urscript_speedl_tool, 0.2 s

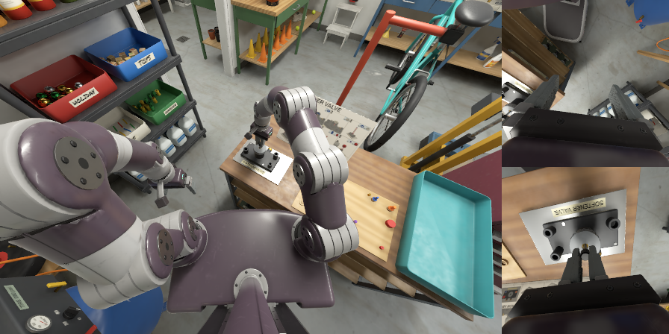R 48 704 525, 0 100 0, -84 0 54, 17. L -256 575 220, 0 100 0, -100 0 -3, 94. Base. Camera 856, 0 88 48, 100 0 0

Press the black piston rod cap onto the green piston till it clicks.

speedl(in_tool([-0.002, -0.003, 0.021, 0.00, 0.00, 0.00]), a=5) # right
rq_move(234) # right
speedl(in_tool([0.000, 0.000, 0.000, 0.00, 0.00, 0.00]), a=5) # left
rq_move(0) # left
set_base([0.000, 0.000, 0.00])
